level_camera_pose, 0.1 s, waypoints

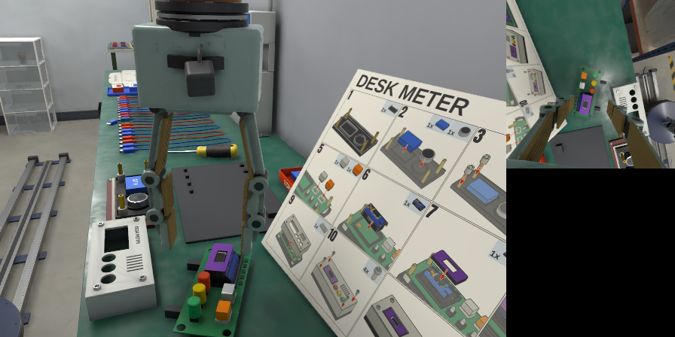R -53 257 401, -2 100 2, -100 -2 6, 86. Base. Camera 346, 1 40 92, 100 -1 0
R487564350498600502400498506086 B500500500

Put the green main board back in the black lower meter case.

R490568346499600500401499513086
